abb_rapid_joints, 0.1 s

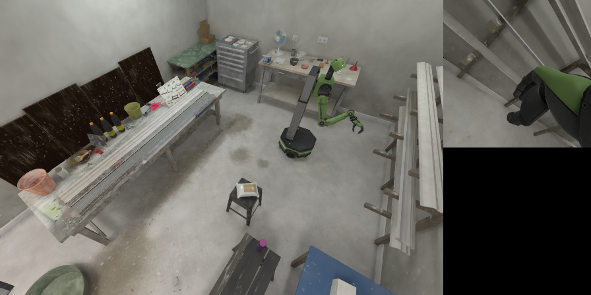R joints 16 20 123 -92 9, 537 -293 894, 18 -25 -95, 96 -15 22, 36, tips 15 21 125, 21 72 125, 4 72 125, -12 73 122. Torso joints 626. Base. Camera 43 -2265 2388, -35 54 -76, 86 51 -4
MoveAbsJ [16.4,20.1,122.8,-91.7,8.7], vmax, fine, tool0;
g_MoveTo 36.1;
Set_thumb [15.1,21.2,124.6];
Set_index [21.0,72.1,125.1];
Set_middle [4.0,72.4,125.2];
Set_ring [-12.3,73.1,121.9];
Set_torso [626.2];
Set_base [0.0,0.0,0.0];

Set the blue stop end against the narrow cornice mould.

MoveAbsJ [17.5,20.1,123.5,-93.4,8.4], vmax, fine, tool0;
g_MoveTo 36.2;
Set_thumb [15.2,20.5,123.8];
Set_index [21.0,72.3,125.1];
Set_middle [4.0,72.9,124.8];
Set_ring [-12.3,72.7,121.9];
Set_torso [601.9];
